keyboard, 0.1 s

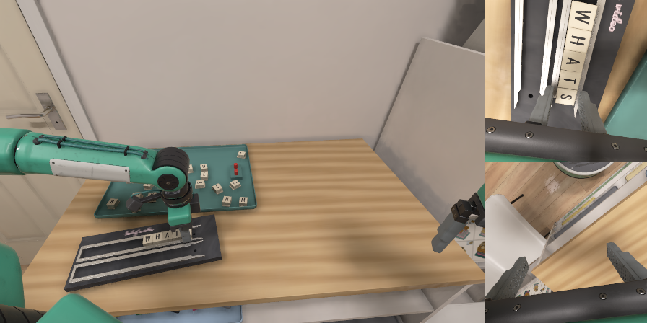R 361 325 187, 0 100 0, -91 0 42, 110. L -147 516 375, 0 100 0, -22 0 98, 35. Base. Head 25 38. Camera 556, 0 61 79, 100 0 0

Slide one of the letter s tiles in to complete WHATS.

L> z5
